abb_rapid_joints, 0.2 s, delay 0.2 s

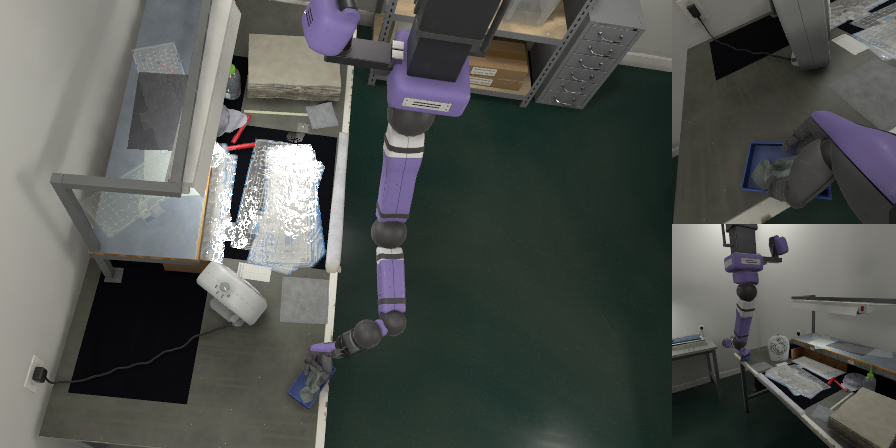R joints -97 20 64 67 -51 95, 139 526 51, 17 72 -67, 68 -58 -45, 21, tips 15 20 122, 15 75 123, 6 36 86, -9 31 78, -18 32 70. Torso joints 345. Camera 263 925 1783, -8 -46 -88, -99 -7 13
MoveAbsJ [-97.5,19.5,64.2,67.2,-51.3,95.3], vmax, fine, tool0;
g_MoveTo 20.8;
Set_thumb [14.8,19.8,121.8];
Set_index [14.9,75.1,123.0];
Set_middle [6.4,36.0,86.4];
Set_ring [-8.5,31.4,78.2];
Set_little [-18.0,32.5,69.9];
Set_torso [344.7];

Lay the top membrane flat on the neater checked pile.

MoveAbsJ [-96.7,17.8,76.4,75.3,-54.7,78.8], vmax, fine, tool0;
Set_thumb [14.7,19.9,121.8];
Set_index [14.8,75.7,122.7];
Set_middle [6.4,36.1,86.0];
Set_ring [-8.6,31.3,77.7];
Set_little [-17.8,32.8,70.5];
